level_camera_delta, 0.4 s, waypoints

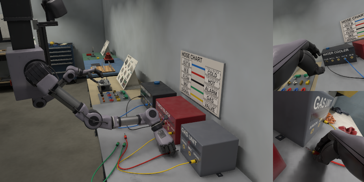R 166 706 1051, 27 96 8, 37 -3 -93, 14, tips 15 30 124, 22 59 126, 5 58 126, -11 40 66, -27 37 60. L -304 466 1694, 68 74 -4, -66 58 -48, 41, tips 15 -19 124, 23 -75 125, 5 -74 125, -13 -75 122, -34 -75 109. Base. Camera 726, -1 32 95, 100 3 0

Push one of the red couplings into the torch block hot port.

R470442491500500500491t500506499i500496499m500494499r500500500l500500499 L500500500500500500501t500500500i500500500m500500500r500500500l500500500 B500500500
